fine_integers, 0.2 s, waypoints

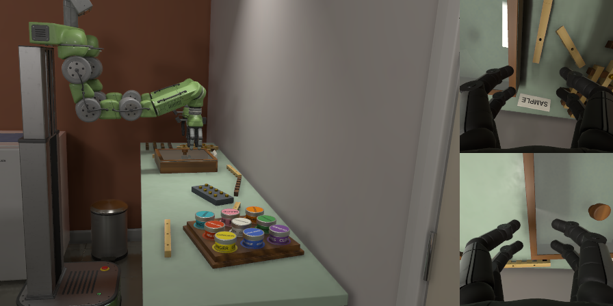R 585 -99 127, 0 0 -100, -9 100 0, 45, tips 19 -31 147, 18 30 146, -18 31 146, -18 -30 146. L 584 199 128, 0 0 -100, -19 98 0, 67, tips 19 41 147, 18 -41 147, -18 -41 147, -18 41 147. Base. Camera 391 -2042 515, 18 96 -21, 98 -18 4
58464,-9887,12725,1393,-31369,13,4507,1862,-3072,14681,1842,3034,14633,-1842,3058,14610,-1842,-3004,14632,58360,19949,12772,3053,-31239,-55,6680,1862,4136,14676,1842,-4145,14689,-1842,-4125,14651,-1842,4111,14659,0,0,0

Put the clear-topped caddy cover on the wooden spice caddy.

58458,-9891,12733,1393,-31368,-6,4531,1862,-3102,14614,1842,3069,14639,-1842,3093,14616,-1842,-3039,14638,58353,19945,12780,3054,-31245,-66,6670,1861,4152,14676,1842,-4172,14698,-1842,-4178,14710,-1842,4172,14662,-330,3529,4
